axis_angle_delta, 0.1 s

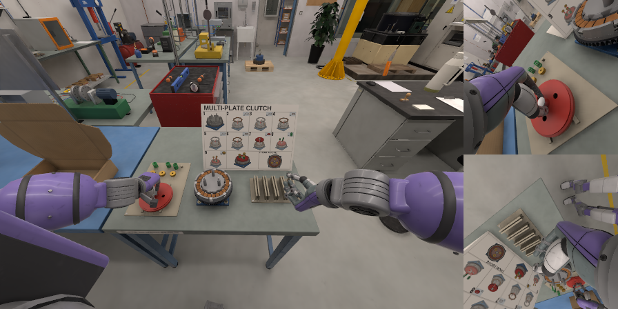R 410 -91 1021, 75 57 -33, -36 -6 -93, 14, tips 14 23 124, 24 50 125, 7 52 125, -10 43 56. L 328 393 900, 0 23 -97, -99 -14 -3, 11, tips 15 -28 125, 15 -65 126, 6 -43 74, -10 -40 66. Base. Head 14 45. Camera 83 19 1437, 69 17 -70, 24 -97 0

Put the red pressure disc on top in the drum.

right position: 0.0 0.0 0.0; gripper: 1.4; thumb: 0.0 0.0 0.0; index: 0.0 0.0 0.1; middle: 0.0 0.0 0.0; ring: 0.0 0.0 0.0
left position: 0.0 0.0 0.0; rotation: 0.20 -0.98 0.04 0.1; gripper: 0.9; thumb: 0.1 0.0 0.0; index: 0.0 0.5 0.0; middle: 0.0 -0.1 0.0; ring: 0.0 0.0 0.0
base: 0.0 0.0 0.0
